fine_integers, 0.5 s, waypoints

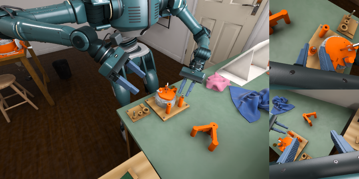R 418 -236 298, 58 52 -63, 66 -75 -1, 80. L 416 37 107, 22 -64 -74, -95 -32 0, 26. Base. Camera 716 -427 570, -65 39 -65, 53 85 -3
41824,-23631,29815,-24238,-9122,-11448,7959,41619,3728,10731,21011,-15152,8207,2644,0,0,0

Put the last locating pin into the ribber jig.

42740,-24364,36701,-23199,-9125,-12498,7959,38886,86,16863,20357,-15370,8332,2644,-8,-5,0
